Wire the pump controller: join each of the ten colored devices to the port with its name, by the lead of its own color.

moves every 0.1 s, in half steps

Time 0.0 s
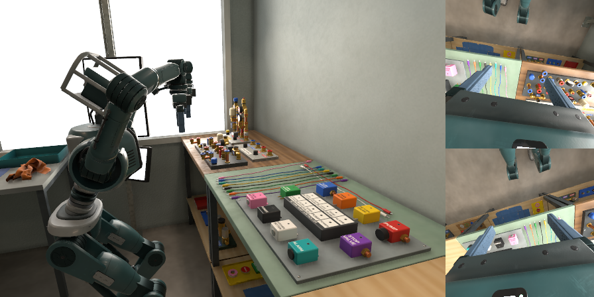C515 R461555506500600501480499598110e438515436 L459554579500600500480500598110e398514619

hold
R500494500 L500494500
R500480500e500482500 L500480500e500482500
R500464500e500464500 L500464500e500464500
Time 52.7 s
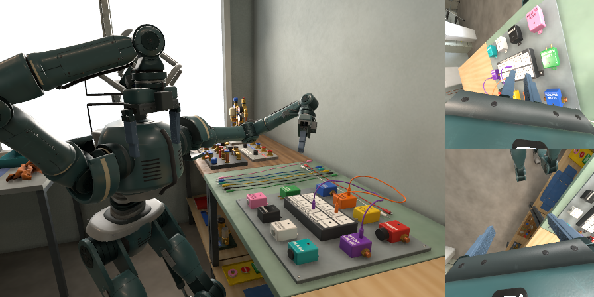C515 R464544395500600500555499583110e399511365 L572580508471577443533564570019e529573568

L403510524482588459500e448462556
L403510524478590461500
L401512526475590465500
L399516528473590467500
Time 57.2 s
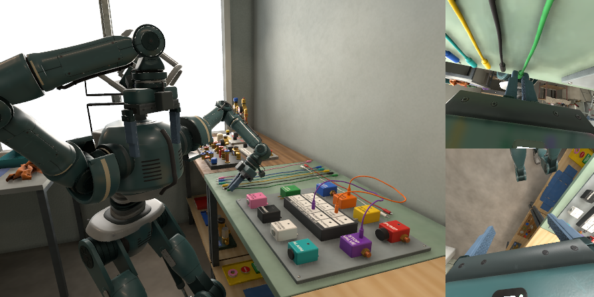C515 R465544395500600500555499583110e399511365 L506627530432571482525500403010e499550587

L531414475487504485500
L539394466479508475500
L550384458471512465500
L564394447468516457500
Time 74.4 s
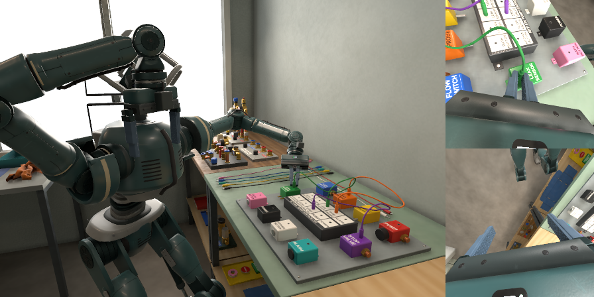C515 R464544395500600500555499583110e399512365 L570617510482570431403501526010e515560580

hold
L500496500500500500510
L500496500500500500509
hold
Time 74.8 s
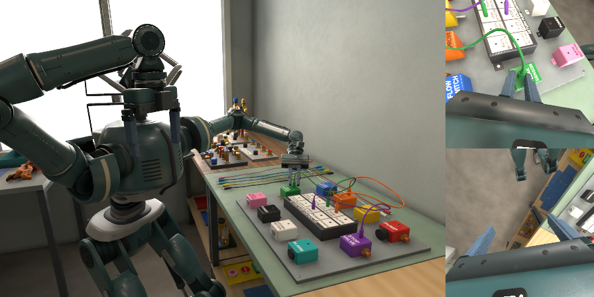C515 R464544395501600500555499583110e399511365 L570616510482570431403501526019e515560580

hold
L502500502
L504490510
L505474520500500498500
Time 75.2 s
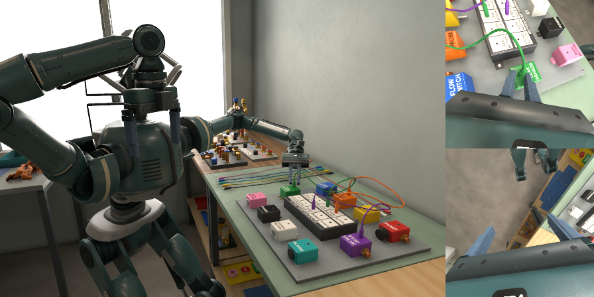C515 R465544395500600500555499583110e399511365 L571615511482570431403501526019e515560580

L509446528500500492500
L513420531503502482500
L515398525510506460500e459440514
L519390521519508439500e445432516
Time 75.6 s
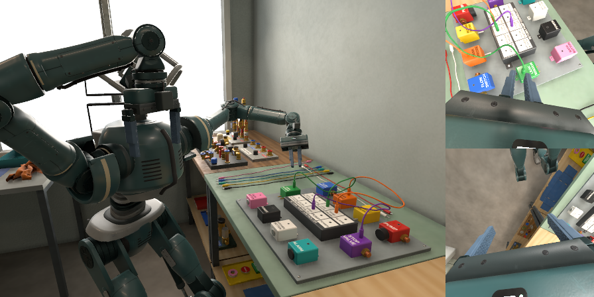C515 R465544395500600500555499583110e399511365 L574596517497576435407521529019e509550583

L533394531525510427500
L550410546531512423500
L571448563539512424500
L589486578547510426500
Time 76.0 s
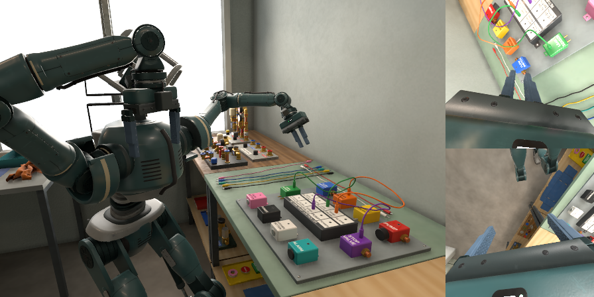C515 R464544395500600500555499583110e399511365 L587580529539581455435558549019e498539585

L597514584555510436500
L596532588560510449500
L592546588564510463500e537496482
L590556588563510477500e553510478
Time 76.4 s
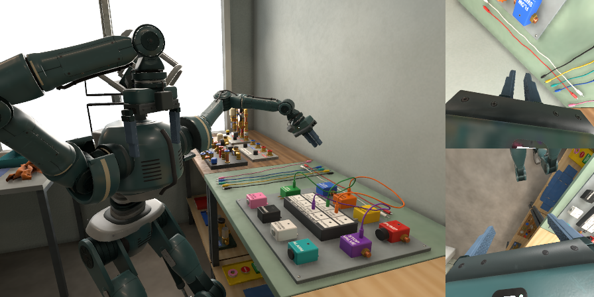C515 R464544395501600500555499583110e399512365 L608587548564576487461547579019e501537583

L586564586558512490500e567538479
L577570579552512502500
L553560562536508506500e550580490
L532544543522504507500e532582495
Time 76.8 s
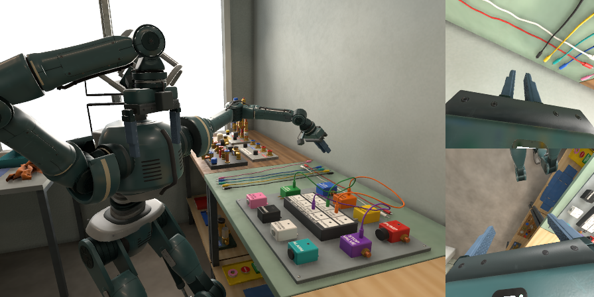C515 R465544395501600500555499583110e399512365 L623598562564577506469518593019e514550579

L523532533516502505500e528614495
L521534529514502505500e527636483
L523536527512502507500e527610469
L527534519512504505500e532572461
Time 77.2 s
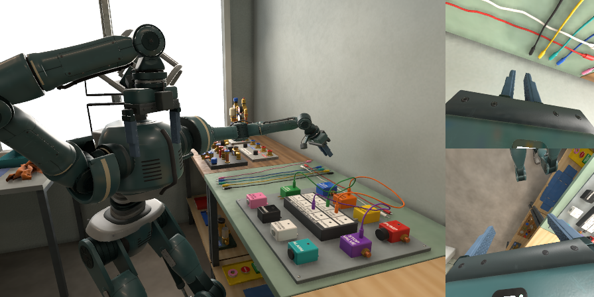C515 R465544395501600500555499583110e399512365 L628604569561578513471507595019e520574576

L529548527514506505500e528554461
L529558535514506503500
L519550525508502500500
L505536512
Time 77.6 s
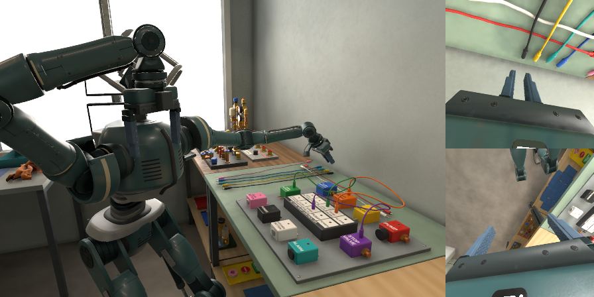C515 R465544395501600500555499583110e399511365 L633615575561578517473500596019e525583569

L500520506
L500510502
L500504500
hold
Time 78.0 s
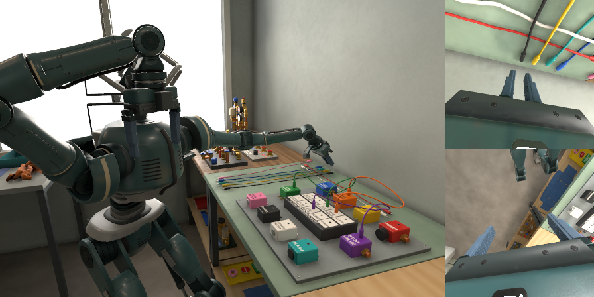C515 R464544395501600500555499583110e399511365 L632617576561578517473500596019e525584569

hold
L500518498504500490500
L500534498509500482500
L498542498507502486500
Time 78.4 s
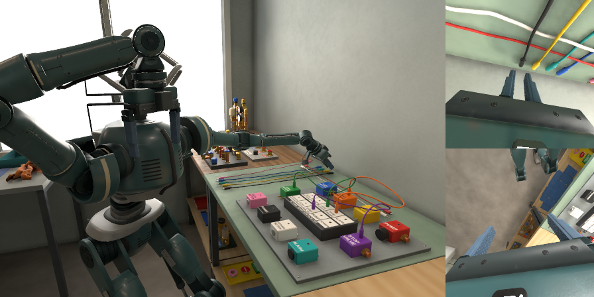C515 R464544395500600500555499583110e399511365 L632621575566573519474498596019e522584572

L500538498502502490500
L500532498
L500522500
L500512500
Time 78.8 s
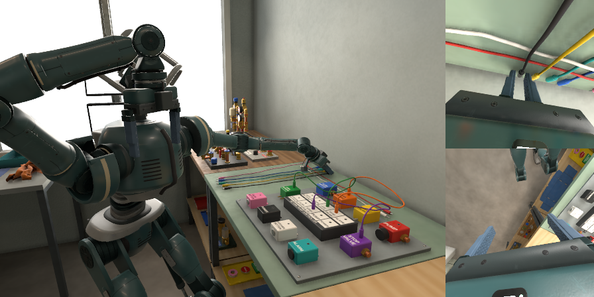C515 R464544395500600500555499583110e399511365 L632628575569570519475498597019e520587572

L500506500
hold
hold
L500500500500500500481
hold
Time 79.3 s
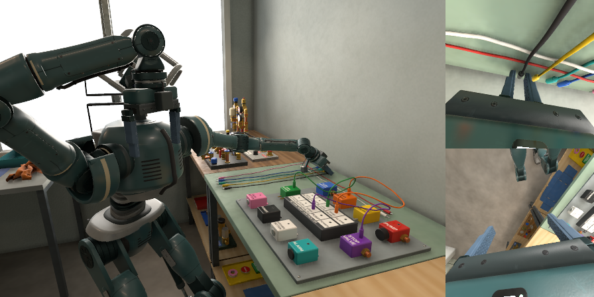C515 R464544395500600500555499583110e399511365 L633629575569570519475498597016e520587572

hold
hold
hold
hold
L496486490
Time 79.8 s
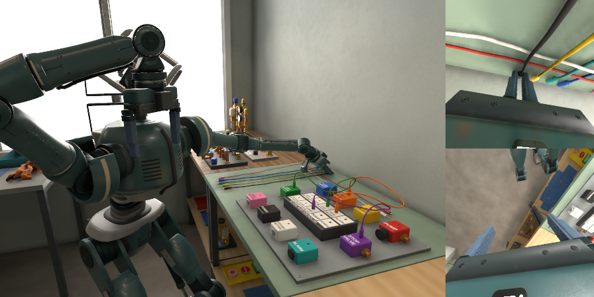C515 R464544395501600500555499583110e399511365 L633629575569570519475498597010e520587572

L491468478502502500500
L486442463508510502500
L482424449518522507500
L477406433530536509500
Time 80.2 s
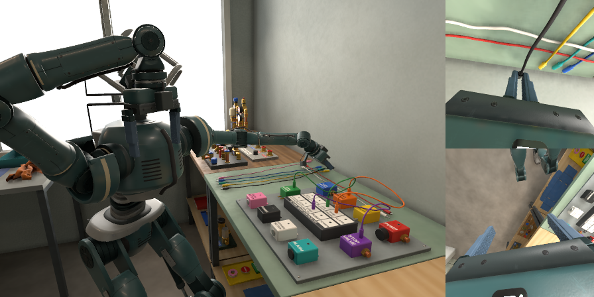C515 R464544395500600500555499583110e399511365 L630619568569570519480494598010e519580575

L473398421538550510500
L468404411544558512500
L464420400548562512500
L463438390550566510500
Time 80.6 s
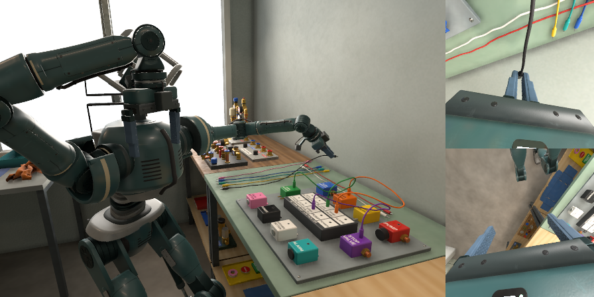C515 R464544395500600500555500583110e399511365 L622597547570571513524460588010e520573576

L459456382554570510500
L457474380554570508500
L455484378556572506500
L455490382556574504500
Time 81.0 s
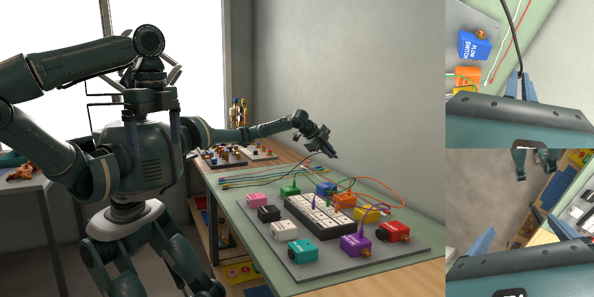C515 R464544395500600500555500583110e399511365 L613590521570571506564434541010e527579568

L455492382556574502500
L455492382558574500500
L453492382558576498500
L453492382558576498500
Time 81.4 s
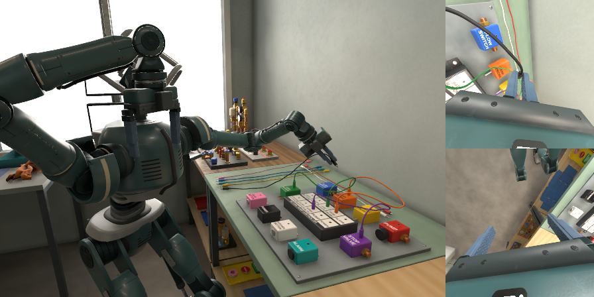C515 R464544395500600500555500583110e399511365 L604588499570571499570431480010e535583557

L453490382558574496500
L453490382556574494500
L451490380554572492500
L451492378552570490500
